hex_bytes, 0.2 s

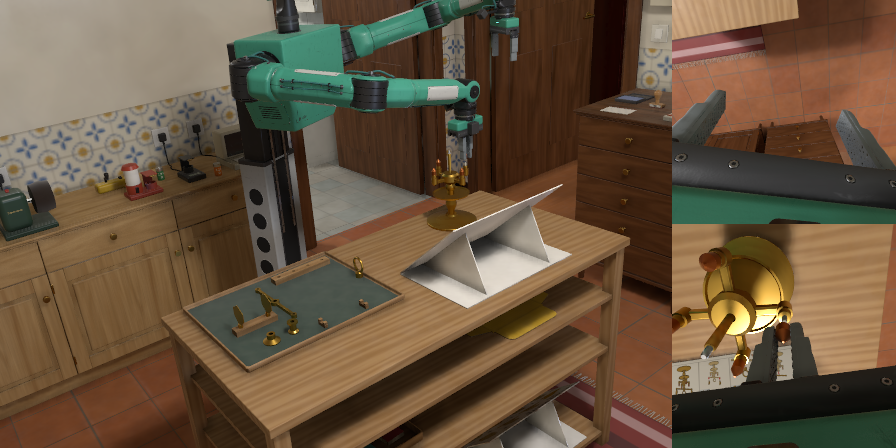R 350 683 2032, 0 100 0, 82 0 58, 14. L 523 418 2248, 0 100 0, -28 0 96, 110. Base. Camera 902, -4 40 92, 99 10 0

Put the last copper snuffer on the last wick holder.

8048098798067E1801FFF800800800800800800000800800800
